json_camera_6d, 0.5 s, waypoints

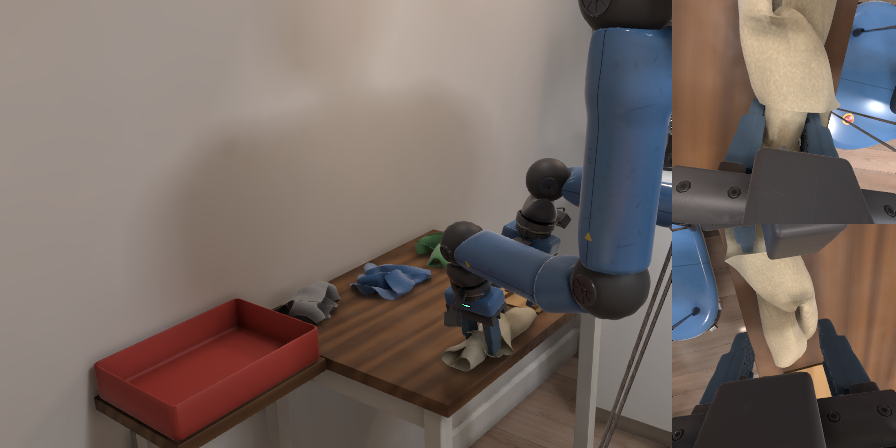R 331 123 1448, -16 89 42, -77 -38 51, 60. L 267 214 1418, 25 81 53, 74 19 -65, 34. Base. Camera 702, -5 -94 -33
{"right": {"position": [0.331, 0.123, 1.448], "rotation": [-0.619, 0.244, -0.747, -0.769, -0.379, 0.515], "gripper": 0.060}, "left": {"position": [0.267, 0.214, 1.418], "rotation": [0.625, -0.550, 0.554, 0.739, 0.190, -0.646], "gripper": 0.034}, "base": [0.000, 0.000, 0.000]}

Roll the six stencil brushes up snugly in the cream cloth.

{"right": {"position": [0.307, 0.113, 1.474], "rotation": [-0.677, 0.214, -0.704, -0.733, -0.111, 0.671], "gripper": 0.060}, "left": {"position": [0.267, 0.214, 1.418], "rotation": [0.625, -0.551, 0.553, 0.739, 0.189, -0.646], "gripper": 0.034}, "base": [0.000, 0.000, 0.000]}
